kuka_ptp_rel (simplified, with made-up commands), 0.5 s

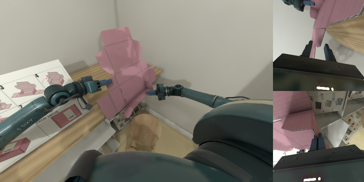R joints 20 64 -39 82 151 -43 0, 510 -313 783, 55 78 -29, -30 -14 -94, 2. L joints 60 32 -65 105 -116 29 28, 523 -59 959, 44 -86 -27, 76 51 -39, 40. Torso joints 308. Base. Head -25 42. Camera 105 -35 1242, 67 -31 -67, -42 -91 0

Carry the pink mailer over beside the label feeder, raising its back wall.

R: GRIP(0.0)
L: PTP_REL {A1 4.30, A2 -10.37, A3 -1.57, A4 -16.04, A5 23.75, A6 0.99, A7 -24.84}
